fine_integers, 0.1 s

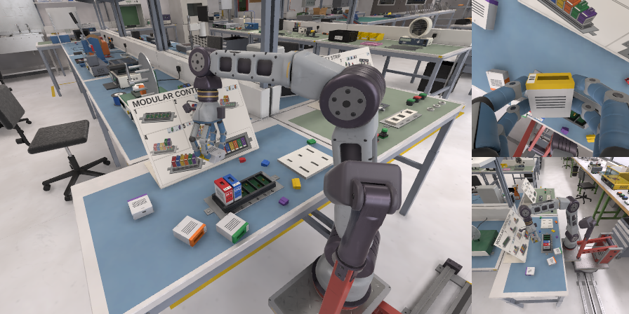R 703 214 135, -16 18 -97, 44 -87 -23, 51, tips 18 -33 145, 18 34 146, -18 34 146, -18 -34 146. Base. Camera 137 493 520, 69 -46 -55, -57 -82 -4
70271,21421,13528,-28383,-6934,1707,5124,1818,-3347,14549,1842,3377,14586,-1842,3366,14585,-1842,-3362,14575,0,0,0

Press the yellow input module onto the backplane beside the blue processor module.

67763,20026,15244,-24589,-9670,-655,3633,1820,-540,13648,1842,-626,12990,-1842,-637,12988,-1842,640,12977,3,6,0
